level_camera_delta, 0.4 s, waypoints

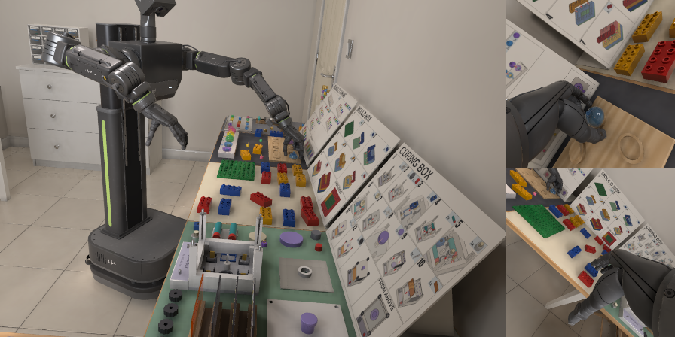R -219 348 1033, 0 100 0, 100 0 6, 81, tips 13 -10 103, 18 89 104, 3 90 105, -11 90 102, -24 88 86. L 196 492 1434, 0 100 0, -91 0 41, 31, tips 13 -9 105, 13 -69 105, 5 -37 62, -9 -34 55, -18 -33 50. Base. Camera 515, 3 36 93, 100 -8 0

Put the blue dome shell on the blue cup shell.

R500500500t500500500 L500500500500500500490t500493500i500508500m500500500r500500499l500500500 B500500500
